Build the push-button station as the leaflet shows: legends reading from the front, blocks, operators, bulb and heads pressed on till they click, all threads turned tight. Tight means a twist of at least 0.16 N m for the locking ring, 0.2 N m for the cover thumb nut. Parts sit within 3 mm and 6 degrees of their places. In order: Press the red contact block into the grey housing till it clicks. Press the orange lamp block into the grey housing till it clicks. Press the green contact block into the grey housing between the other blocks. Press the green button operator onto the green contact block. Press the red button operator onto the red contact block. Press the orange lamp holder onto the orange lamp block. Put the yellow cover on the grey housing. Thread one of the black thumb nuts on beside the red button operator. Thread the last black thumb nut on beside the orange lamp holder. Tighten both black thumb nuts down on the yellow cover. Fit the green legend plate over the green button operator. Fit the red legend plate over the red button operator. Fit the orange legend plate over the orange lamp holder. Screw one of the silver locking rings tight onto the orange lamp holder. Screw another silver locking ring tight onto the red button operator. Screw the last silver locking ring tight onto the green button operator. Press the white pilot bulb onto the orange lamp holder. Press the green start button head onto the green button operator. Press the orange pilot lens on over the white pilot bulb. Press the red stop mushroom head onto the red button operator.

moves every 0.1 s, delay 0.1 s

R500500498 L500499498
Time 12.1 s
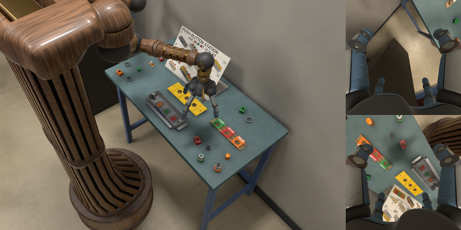C551 R541800513500600500432500573195t500390679i609500679m500609679r391500679e453747566 L422795718500600500568500427195t500610679i610500679m500390679r390500679e456722619

hold
R500501497499500500500
R501502494498499500500e502496503
R503504490497498500500e504493506
R503505487495498499500e504492505
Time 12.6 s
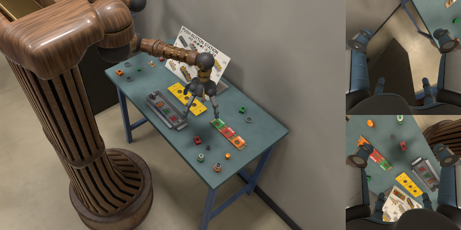C551 R541801511500600497431502572195t500390679i609500679m500609679r391500679e454747566 L422795718500600500568500427195t500610679i610500679m500390679r390500679e456722619

R504507484493497499500e503491506
R504508481492495500500e505489507
R504508479491494500500e505488508
R504508478489493500500e505486509
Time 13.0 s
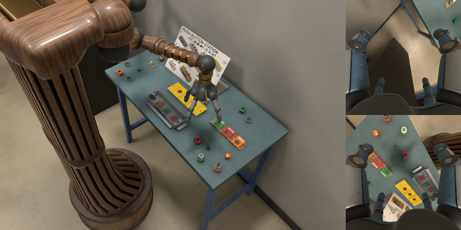C551 R543804504501599487427509567195t500390679i609500679m500609679r391500679e456743569 L422795718500600500568500427195t500610679i610500679m500390679r390500679e456722619

R505508476488491501500e506484510
R505507476487490502500e506482511
R505506477486488502500e506481510
R506505478486486503500e506481510
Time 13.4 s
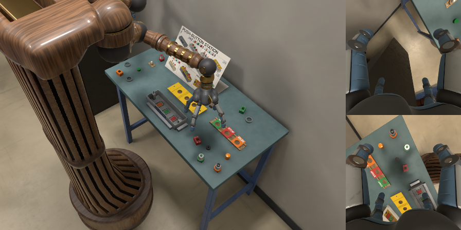C551 R546808493501595470418518554195t500390679i609500679m500609679r391500679e459736573 L422795718500600500568500427195t500610679i610500679m500390679r390500679e456722619

R508504480486484503500e507479510
R510503483486483503500e507478510
R512501486486481504500e508478509
R515500490486480505500e508479508
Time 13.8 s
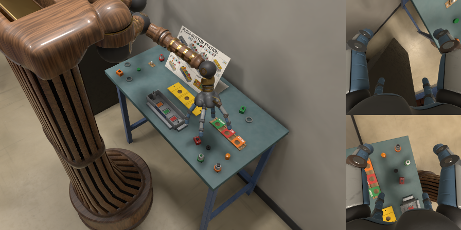C551 R550809485506588452406522527195t500390679i609500679m500609679r391500679e463726577 L422795718500600500568500427195t500610679i610500679m500390679r390500679e456722619

R517500495487479505500e508479507
R519500500489479504500e509478507
R521499504489479504500e509478506
R523498508490478503500e508479505
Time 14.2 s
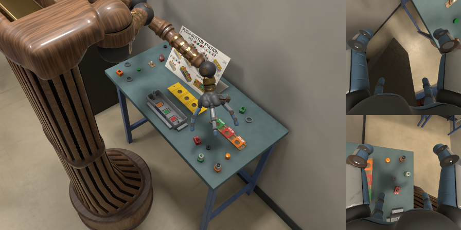C551 R559809483517579440402516493195t500390679i609500679m500609679r391500679e467716581 L422795718500600500568500427195t500610679i610500679m500390679r390500679e456722619

R523498512492478503500e507481504
R522499515493480503500e507484503
R522498517493481502500e506484503
R521498518494482501500e506486502
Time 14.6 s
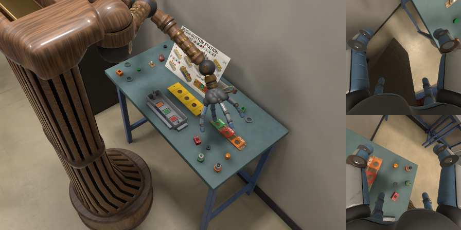C551 R569808490532572439408507460195t500390679i609500679m500609679r391500679e471706583 L422795718500600500568500427195t500610679i610500679m500390679r390500679e456722619

R519498517496485500500e505490501
R517498516497487500500e505493500
R513498514497489500500e504494500
R510498511498491500500e502497500
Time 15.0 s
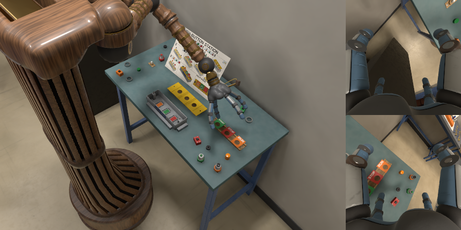C551 R578807498545568442420502440195t500390679i609500679m500609679r391500679e474699584 L422795718500600500568500427195t500610679i610500679m500390679r390500679e456722619

R507498508499493500500
R504499503e499503500
R501500500500499500500e500505499
hold
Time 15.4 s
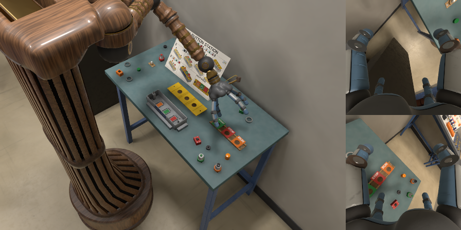C551 R581807502549567445425501434195t500390679i609500679m500609679r391500679e475697584 L422795718500600500568500427195t500610679i610500679m500390679r390500679e456722619

hold
hold
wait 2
R500499497
R500499496
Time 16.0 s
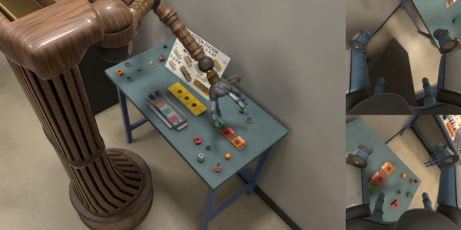C551 R581807502549567445425501434195t500390679i609500679m500609679r391500679e476696584 L422795718500600500568500427195t500610679i610500679m500390679r390500679e456722619

hold
hold
hold
hold
R500499497499499500500
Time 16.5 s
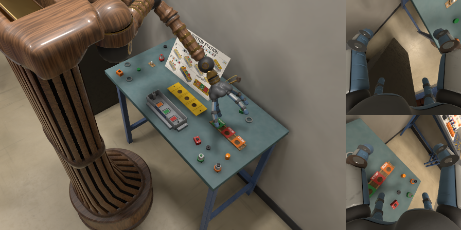C551 R581807501549567445425501434195t500390679i609500679m500609679r391500679e477695584 L422795718500600500568500427195t500610679i610500679m500390679r390500679e456722619

R500500496498498500500
R500500494498497500500
R501500493496496500500
R502500492495495500500
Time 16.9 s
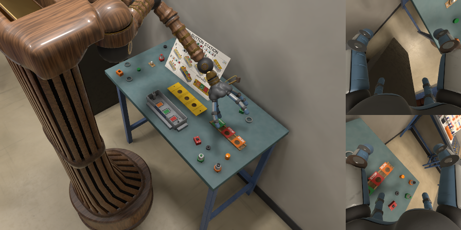C551 R582806500551565444427499431195t500390679i609500679m500609679r391500679e477696584 L422795718500600500568500427195t500610679i610500679m500390679r390500679e456722619

R502499491494494500500
R503499489493493499500
R504499488491492499500
R504499487490491500500
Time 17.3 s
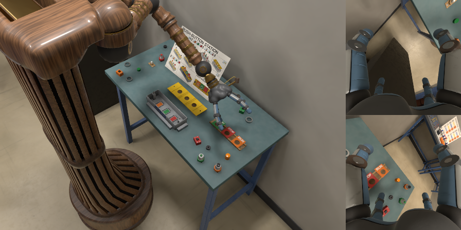C551 R583806497557559443434491425195t500390679i609500679m500609679r391500679e474701583 L422795718500600500568500427195t500610679i610500679m500390679r390500679e456722619

R505498488489489500500
R505497488488488500500
R506497488487488500500
R507497489486487500500
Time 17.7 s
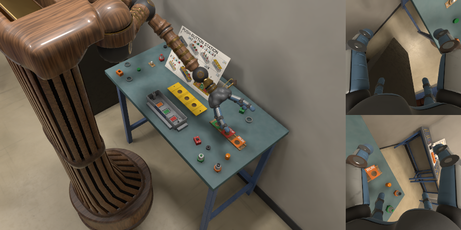C551 R586805492566549444448477418195t500390679i609500679m500609679r391500679e469711582 L422795718500600500568500427195t500610679i610500679m500390679r390500679e456722619

R507496490485486500500
R508495491485485501500
R509495492484484501500e487531488
R509496494483483501500e483535485
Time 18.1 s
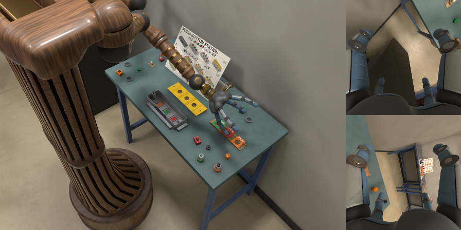C551 R590803489578538450467457416195t500390679i609500679m500609679r391500679e462724578 L422795718500600500568500427195t500610679i610500679m500390679r390500679e456722619

R508496495482483501500e482536482
R508496496482482501500e483536480
R508497498481482501500e484536479
R507497500481482501500
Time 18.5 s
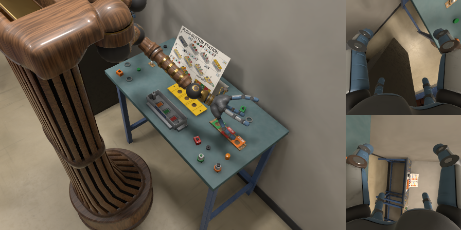C551 R594801489589527463490433426195t500390679i609500679m500609679r391500679e455739571 L422795718500600500568500427195t500610679i610500679m500390679r390500679e456722619

R507498501481481502500
R506499501480481502500e488533474
R505500502480481502500e489532472
R504501503480481502500e490530471
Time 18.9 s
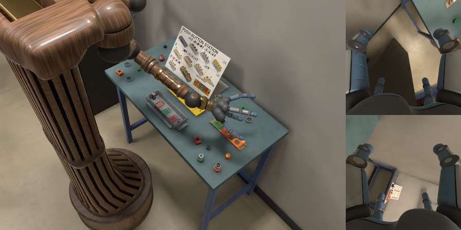C551 R598800491596521482510414451195t500390679i609500679m500609679r391500679e449753561 L422795718500600500568500427195t500610679i610500679m500390679r390500679e456722619

R503503503480481502500e492529470
R502504502480482503500
R500504501480482503500
R499504501480482503500
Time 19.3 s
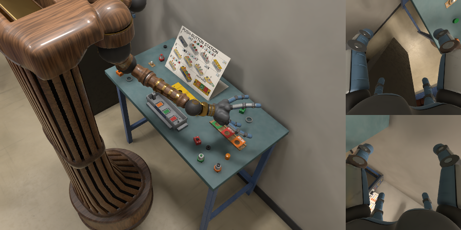C551 R599801493597523503523404485195t500390679i609500679m500609679r391500679e445766548 L422795718500600500568500427195t500610679i610500679m500390679r390500679e456722619

R499505499481482503500e499523467
R498506498482483503500e501521468
R498506497482484503500e501520467
R497506496482484503500e502518467
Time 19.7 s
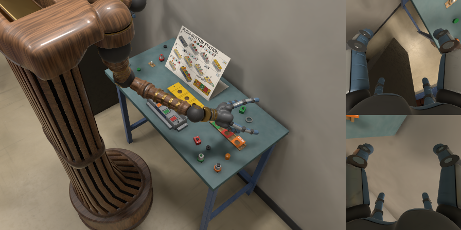C551 R598804494593531520526406521195t500390679i609500679m500609679r391500679e443776533 L422795718500600500568500427195t500610679i610500679m500390679r390500679e456722620

R497505495482485503500
R497505494483486503500 L499499499
R496504493484486503500
R496503491485487503500
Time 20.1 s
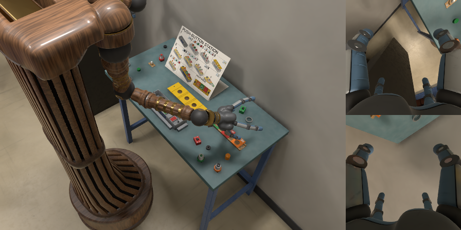C551 R597807493586542531522417552195t500390679i609500679m500609679r391500679e444783519 L422795718500600500568500427195t500610679i610500679m500390679r390500679e456722620

R497503491485488503500
R497502490486489503500
R497501490488490503500
R497501490488491503500
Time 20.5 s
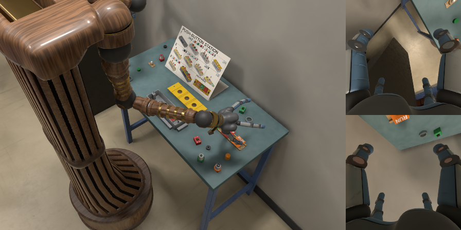C551 R595809489578552534514432572195t500390679i609500679m500609679r391500679e446787508 L422795718500600500568500427195t500610679i610500679m500390679r390500679e456722620

R498500490489491503500
R498500490490492502500e507506474
R498499491491493502500
R498499492493494502500
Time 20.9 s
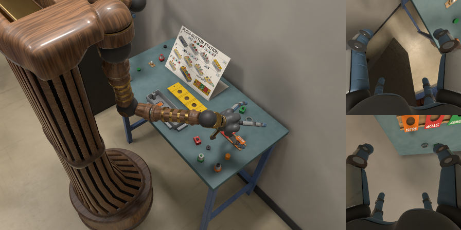C551 R595810485571561534506446584195t500390679i609500679m500609679r391500679e449790497 L423795718500600500568500427195t500610679i610500679m500390679r390500679e456722620

R498499493494495502500
R498498494494496501500
R499498495495497501500
R499498495497498501500
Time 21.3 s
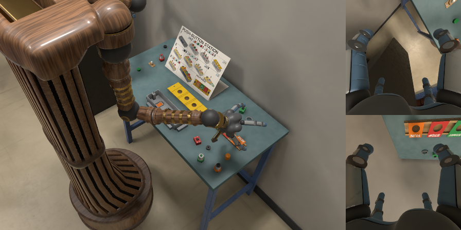C551 R594810482568566533501455589195t500390679i609500679m500609679r391500679e451791492 L423795718500600500568500427195t500610679i610500679m500390679r390500679e456722620

R499499496498499500500
R499499498499499500500
hold
hold
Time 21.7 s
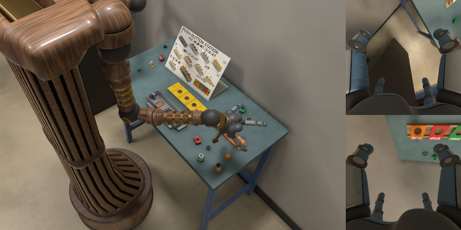C551 R594809481566567532499457590195t500390679i609500679m500609679r391500679e452791490 L423795718500600500568500427195t500610679i610500679m500390679r390500679e456722620

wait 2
R498499500
hold
R498499500
hold
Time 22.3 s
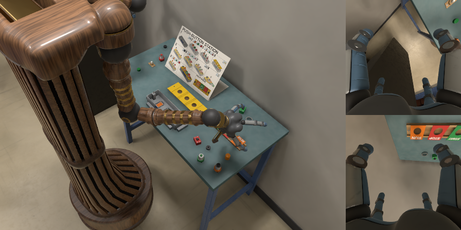C551 R594809481566567532499457590195t500390679i609500679m500609679r391500679e452791490 L423795718500600500568500427195t500610679i610500679m500390679r390500679e456722620

hold
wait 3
R500499500
R500498501499499500500
R500498501
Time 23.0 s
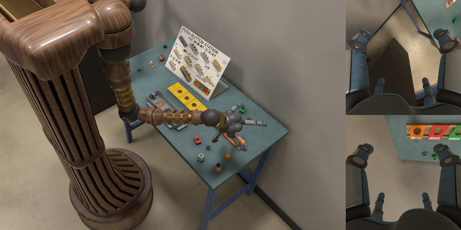C551 R594809481566567532500457590195t500390679i609500679m500609679r391500679e452791490 L423795718500600500568500427195t500610679i610500679m500390679r390500679e456722620

R500498501499498500500
R500497501498498499500
R501496501498498499500e504500500
R501496502498498500500e506500499
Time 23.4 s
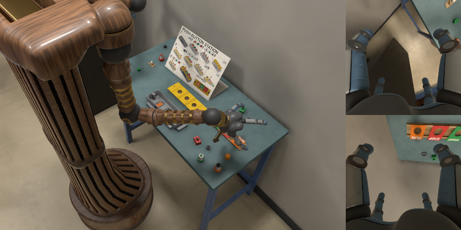C551 R594809482566568532497459591195t500390679i609500679m500609679r391500679e453791489 L423795718500600500568500427195t500610679i610500679m500390679r390500679e456722620

R500497501497497500500e505500497
R500497502497497500500
R501496502497497500500e505500496
R501496502497496500500e506500497
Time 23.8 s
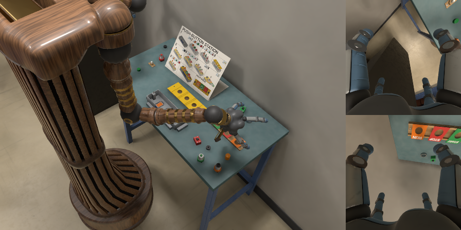C551 R595807483565569532493463593195t500390679i609500679m500609679r391500679e455791488 L423795718500600500568500427195t500610679i610500679m500390679r390500679e456722620

R500496502496496500500e506500496
R500497502496496500500e505501495
R500497502496496500500
R499497501495496500500e505500494
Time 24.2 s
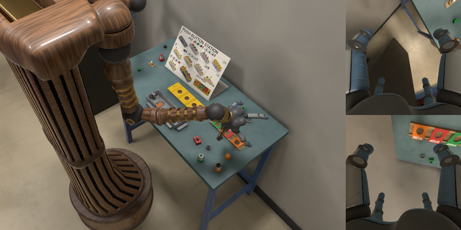C551 R596806484562571532488468594195t500390679i609500679m500609679r391500679e457791487 L423795718500600500568500427195t500610679i610500679m500390679r390500679e456722620

R498497501495495500500e505500497
R498497501495495500500e505500494
R498498501495495500500e505500491
R497499501495495501500e505500492
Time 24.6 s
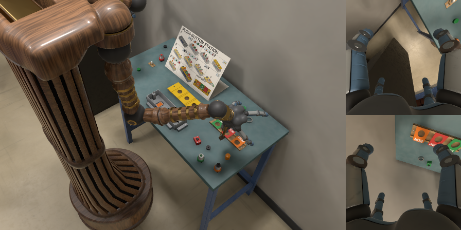C551 R596805485560574531481476595195t500390679i609500679m500609679r391500679e459791486 L423795718500600500568500427195t500610679i610500679m500390679r390500679e456722620

R496499501494495501500e505500491
R496500500494494501500e504500490
R494501500494494501500e503500490
R493502499493494502500e502500490
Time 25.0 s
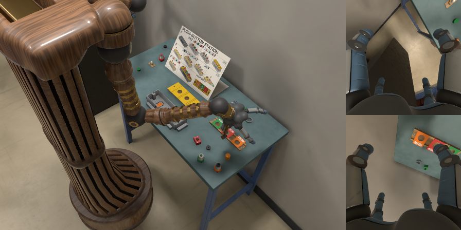C551 R595805486556577529473484595195t500390679i609500679m500609679r391500679e461791483 L423795718500600500568500427195t500610679i610500679m500390679r390500679e456722620

R492502500493494502500e502500491
R491504498494494502500e501500493
R490504500494494502500e501500498
R490505499493494503500e501500499
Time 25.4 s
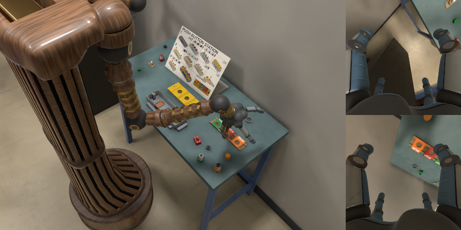C551 R592806485551582526464493593195t500390679i609500679m500609679r391500679e461792478 L423795718500600500568500427195t500610679i610500679m500390679r390500679e456722620

R489506499493494503500e501500500
R487507498493493503500
R487507499494493503500
R486507499494493504500
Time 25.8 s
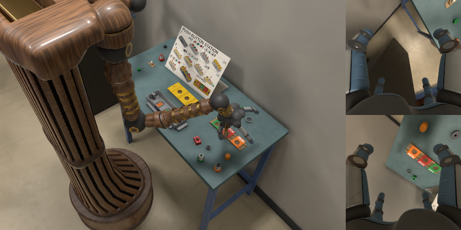C551 R588809485546586521456502590195t500390679i609500679m500609679r391500679e460792474 L423795718500600500568500427195t500610679i610500679m500390679r390500679e456722620

R486508499494494504500
R485508499494494504500e499500505
R484509499494494505500
R481510499493492506500
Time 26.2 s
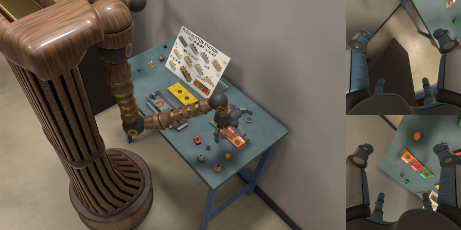C551 R582813484540590517448507585195t500390679i609500679m500609679r391500679e459792471 L423795718500600500568500427195t500610679i610500679m500390679r390500679e456722620

R478512500492491506500
R481510499494493505500e496501500
R482509500495494505500e497501504
R482509500496495505500e497500503
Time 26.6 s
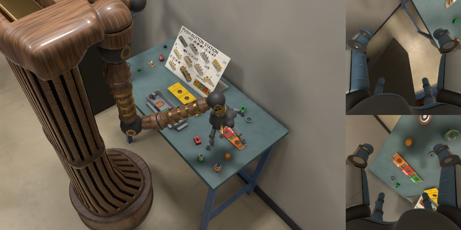C551 R574818484532594512438511578195t500390679i609500679m500609679r391500679e456792470 L423795718500600500568500427195t500610679i610500679m500390679r390500679e456722620

R482509501496494506500e497500502
R482509501496494506500e497500502
R482509502496495505500e496500502
R482508503497495505500e496500502
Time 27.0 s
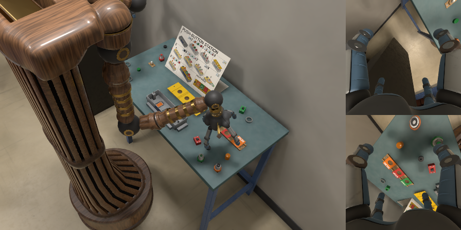C551 R566822484523597508431510571195t500390679i609500679m500609679r391500679e453792470 L423795718500600500568500427195t500610679i610500679m500390679r390500679e456722620

R482507502497495505500e496500503
R483507502497495505500e496500503
R483507503498495504500e496501503
R484506504498495504500e496501503
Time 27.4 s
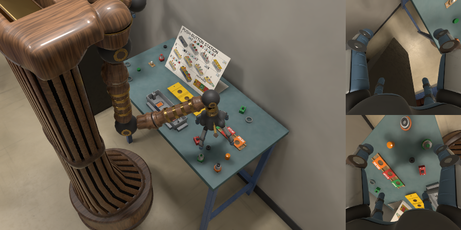C551 R559826485516599505425509565195t500390679i609500679m500609679r391500679e450792470 L422795718500600500568500427195t500610679i610500679m500390679r390500679e456722620

R485505503498496504500e498500503
R485505504498496504500e498500504
R485505504499496504500e498500504
R487504504499497504500e498500504
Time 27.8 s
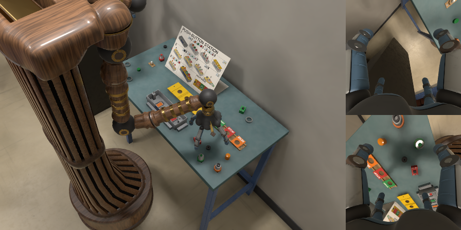C551 R552829487510599502420507560195t500390679i609500679m500609679r391500679e447792471 L423795718500600500568500427195t500610679i610500679m500390679r390500679e456722620

R488503503499497503500e499500503
R489503503499497503500e499500503
R490503504499497503500e499500504
R491502503500497503500e499500503
